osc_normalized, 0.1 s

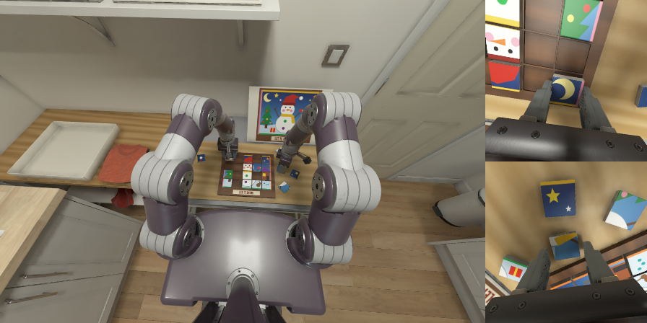R 424 -180 51, 0 0 -100, -95 32 0, 53. L 470 95 59, 0 0 -100, 1 100 0, 44. Base. Camera 10 3 774, 51 3 -86, 5 -100 0

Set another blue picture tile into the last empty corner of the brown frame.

[-0.002, -0.006, -0.025, 0.000, 0.000, 0.000, -0.13, 0.003, 0.003, -0.023, 0.000, 0.000, 0.000, 0.23, 0.000, 0.000, 0.000]
